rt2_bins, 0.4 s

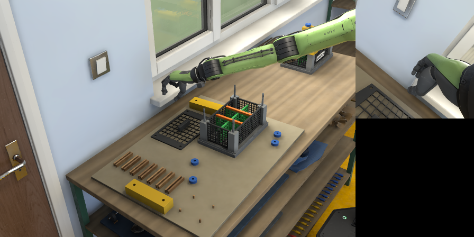R 432 -821 159, 16 -39 -91, 21 -89 41, 36, tips 15 21 125, 24 72 125, 7 72 125, -10 40 66. Base. Camera 1543 197 1037, -62 -55 -55, -63 77 -6

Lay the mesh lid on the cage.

0 129 149 134 168 153 98 160 128 128 128 128 128 128 128 128 128 128 128 128 128 128 128
